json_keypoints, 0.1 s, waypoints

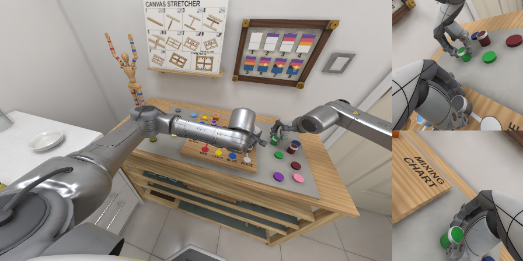R 709 -216 48, 2 0 -100, 97 26 2, 27, tips 14 26 134, 26 69 136, 7 70 135, -11 43 65. L 601 -85 58, 2 -1 -100, -87 50 -2, 29, tips 14 -26 135, 26 -71 136, 7 -71 135, -12 -46 60. Base. Camera 136 24 530, 71 22 -67, 30 -95 0
{"right": {"points": [706.5, -216.2, 168.2, 686.1, -221.8, 47.8, 731.7, -209.5, 48.7], "thumb": [14.5, 25.7, 134.2], "index": [25.6, 68.8, 135.8], "middle": [7.1, 69.7, 135.1], "ring": [-10.6, 43.2, 65.2]}, "left": {"points": [598.6, -83.4, 178.3, 579.8, -72.6, 57.7, 622.5, -97.0, 58.9], "thumb": [14.4, -25.8, 134.7], "index": [26.1, -70.8, 135.6], "middle": [7.0, -71.4, 135.4], "ring": [-11.5, -46.4, 60.1]}, "base": [0.0, 0.0, 0.000]}

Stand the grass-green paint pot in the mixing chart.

{"right": {"points": [706.7, -216.7, 171.0, 693.3, -220.0, 50.8, 724.4, -211.4, 51.4], "thumb": [15.5, 36.7, 132.2], "index": [24.6, 62.0, 134.0], "middle": [6.9, 65.2, 133.4], "ring": [-10.6, 44.2, 62.2]}, "left": {"points": [599.4, -82.8, 181.5, 578.1, -71.2, 60.9, 624.8, -98.6, 62.2], "thumb": [13.9, -22.5, 134.2], "index": [26.1, -74.8, 135.6], "middle": [7.0, -75.5, 135.4]}, "base": [-0.2, -0.3, 0.000]}
